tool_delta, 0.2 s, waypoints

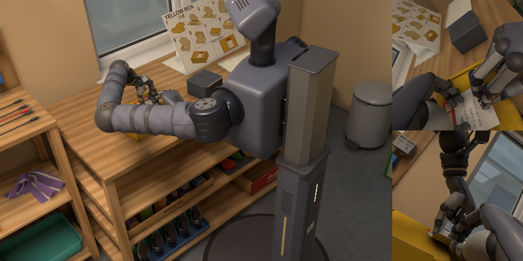R -219 969 1422, -61 57 56, -37 -82 44, 0, tips 15 43 123, 24 54 125, 6 56 124, -10 43 56, -22 42 51. L -265 974 1463, 0 100 0, -53 0 -85, 32, tips 15 -23 125, 23 -70 125, 6 -71 125, -10 -40 66, -21 -39 60. Base. Camera 1064, -4 62 79, 100 6 0

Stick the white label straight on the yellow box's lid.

R500500499500500500500t500507497i498496498m500497498r500500500l501499501 L500501513500500500499t500501500i500501500m500500500r500500500l500500500 B500500500
